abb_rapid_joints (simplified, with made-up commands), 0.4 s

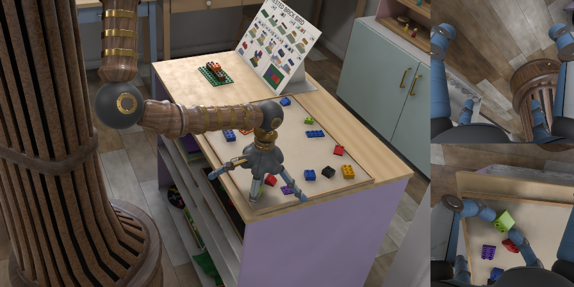R joints -20 -42 56 102 35 -78 -47, 135 -623 798, 0 0 -100, 98 20 0, 38, tips 0 -29 163, 146 0 157, 0 29 162, -141 0 162. L joints -32 24 105 68 -26 -64 85, 429 492 641, 0 0 -100, 85 -53 0, 195, tips 0 110 179, 110 0 179, 0 -110 179, -110 0 179. Torso joints 571. Base. Camera -848 -930 1787, 71 33 -62, 46 -89 5
T_ROB_R: MoveAbsJ [-20.4,-42.3,56.0,102.1,34.8,-77.7,-47.3], v10, fine, tool0;
T_ROB_R: g_MoveTo 38.3;
T_ROB_R: Set_thumb [0.0,-28.7,162.6];
T_ROB_R: Set_index [146.1,0.0,157.2];
T_ROB_R: Set_middle [0.0,29.3,162.5];
T_ROB_R: Set_ring [-141.2,0.0,161.8];
T_ROB_L: MoveAbsJ [-31.5,24.0,104.7,68.3,-25.9,-64.3,85.3], v10, fine, tool0;
T_ROB_L: g_MoveTo 195.4;
T_ROB_L: Set_thumb [0.0,109.7,178.9];
T_ROB_L: Set_index [109.8,0.0,178.8];
T_ROB_L: Set_middle [0.0,-109.8,178.8];
T_ROB_L: Set_ring [-109.8,0.0,178.8];
Set_torso [571.2];
Set_base [0.0,0.0,0.0];

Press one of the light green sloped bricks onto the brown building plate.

T_ROB_R: MoveAbsJ [-20.4,-42.3,56.1,102.3,34.8,-77.9,-47.3], v10, fine, tool0;
T_ROB_R: g_MoveTo 18.3;
T_ROB_R: Set_thumb [0.0,-20.6,162.2];
T_ROB_R: Set_index [146.2,0.0,157.2];
T_ROB_R: Set_middle [0.0,21.2,162.2];
T_ROB_R: Set_ring [-145.6,0.0,156.9];
Set_base [0.0,0.1,0.0];
